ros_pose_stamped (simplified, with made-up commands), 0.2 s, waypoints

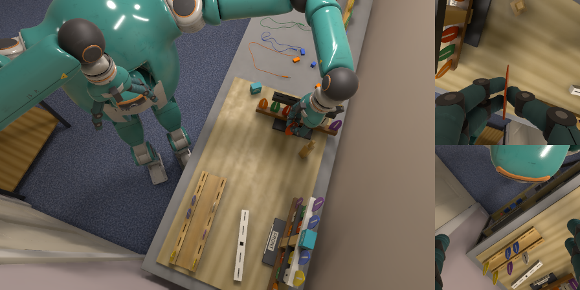R 263 -16 379, 0 0 -100, -19 98 0, 126, tips 0 -75 146, 12 74 147, -12 74 147. L 426 402 238, -11 -15 -98, 92 -39 -5, 0, tips 0 6 146, 12 -9 146, -12 -8 147. Base. Camera 664 57 985, -34 15 -93, 41 91 -1
right_pose: {position: {x: 0.2629, y: -0.0156, z: 0.3792}, orientation: {x: 0.096, y: -0.995, z: 0.000, w: 0.002}}
right_gripper: {position: 0.1261}
right_thumb: {thumb_x: 0.0000, thumb_y: -0.0749, thumb_z: 0.1456}
right_index: {index_x: 0.0115, index_y: 0.0736, index_z: 0.1467}
right_middle: {middle_x: -0.0115, middle_y: 0.0736, middle_z: 0.1467}
left_pose: {position: {x: 0.4263, y: 0.4018, z: 0.2378}, orientation: {x: 0.829, y: 0.551, z: -0.088, w: 0.029}}
left_gripper: {position: 0.0000}
left_thumb: {thumb_x: 0.0000, thumb_y: 0.0055, thumb_z: 0.1457}
left_index: {index_x: 0.0115, index_y: -0.0086, index_z: 0.1464}
left_middle: {middle_x: -0.0115, middle_y: -0.0076, middle_z: 0.1471}
base: {forward: 0.0000, left: 0.0000, turn_left: 0.000}

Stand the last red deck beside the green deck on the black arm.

right_pose: {position: {x: 0.2639, y: -0.0156, z: 0.3805}, orientation: {x: 0.093, y: -0.996, z: -0.004, w: -0.004}}
left_pose: {position: {x: 0.4069, y: 0.4598, z: 0.2468}, orientation: {x: 0.870, y: 0.484, z: -0.090, w: 0.022}}
left_thumb: {thumb_x: 0.0000, thumb_y: -0.0082, thumb_z: 0.1389}
left_index: {index_x: 0.0115, index_y: 0.0006, index_z: 0.1422}
left_middle: {middle_x: -0.0115, middle_y: 0.0042, middle_z: 0.1421}
base: {forward: 0.0000, left: -0.0001, turn_left: 0.000}
